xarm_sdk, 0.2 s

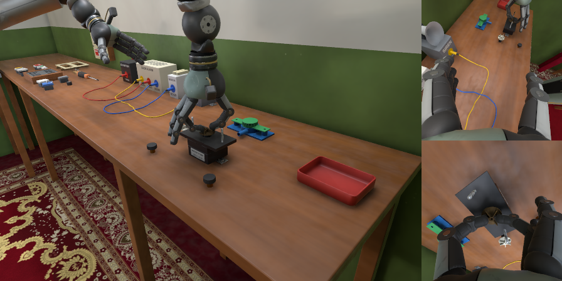R 519 -97 66, 0 0 -100, -94 35 0, 11, tips 0 -15 130, 23 82 143, 0 14 132, -23 82 143. L 486 319 190, 24 -77 -59, -93 -37 10, 126, tips 0 76 145, 23 -74 147, 0 -74 147, -23 -74 147. Base. Camera 198 -604 335, 49 75 -44, 82 -56 -5
right.set_servo_cartesian([518.6, -97.1, 65.6, 179.8, 0.1, -110.4])
right.set_gripper_position(75)
right.move_thumb(0.0, -14.9, 129.5)
right.move_index(23.0, 81.8, 143.0)
right.move_middle(0.0, 14.0, 131.6)
right.move_ring(-23.0, 82.5, 142.6)
left.set_servo_cartesian([486.1, 318.8, 189.9, 170.9, -53.0, -61.1])
left.set_gripper_position(850)
left.move_thumb(0.0, 75.8, 144.9)
left.move_index(23.0, -74.1, 146.5)
left.move_middle(0.0, -74.1, 146.5)
left.move_ring(-23.0, -74.1, 146.5)
base.move(0.0, 0.0, 0.0)

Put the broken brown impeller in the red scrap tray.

right.set_servo_cartesian([518.7, -96.7, 85.3, 179.9, 0.2, -110.4])
right.set_gripper_position(0)
right.move_thumb(0.0, 3.2, 115.5)
right.move_index(23.0, 81.0, 143.8)
right.move_middle(0.0, -15.0, 108.4)
right.move_ring(-23.0, 80.7, 143.5)
left.set_servo_cartesian([485.6, 318.8, 190.0, 171.0, -53.0, -61.2])
base.move(-0.1, -0.2, 0.0)
